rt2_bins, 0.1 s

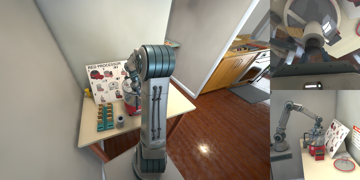R 423 -177 202, -34 -22 -92, 55 -84 0, 41. Base. Camera -2 110 684, 66 -36 -66, -48 -88 0

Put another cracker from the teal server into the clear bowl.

0 128 128 132 128 128 127 159 128 128 128
